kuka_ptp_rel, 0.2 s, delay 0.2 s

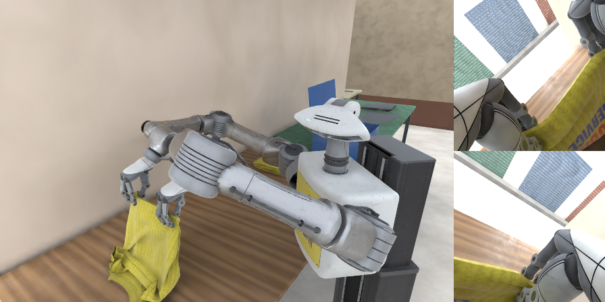R joints 84 72 -65 98 -94 54 -158, 661 -182 228, 12 7 -99, 87 47 14, 3, tips 16 34 135, 26 54 136, 2 53 136, -11 49 130. L joints 120 28 -88 98 -99 99 -61, 535 -51 228, 12 7 -99, -87 -47 -14, 5, tips 16 -34 135, 26 -54 136, 6 -56 135, -11 -53 132. Torso joints 606. Base. Camera 426 717 741, -9 -93 -36, -99 10 -2

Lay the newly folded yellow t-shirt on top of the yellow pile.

R: PTP_REL {A1 0.16, A2 -0.11, A3 0.00, A4 -0.07, A5 0.00, A6 0.15, A7 0.07}
R: GRIP(0.1)
L: PTP_REL {A1 -0.02, A2 0.08, A3 0.00, A4 0.08, A5 -0.02, A6 -0.02, A7 0.02}
L: GRIP(0.0)
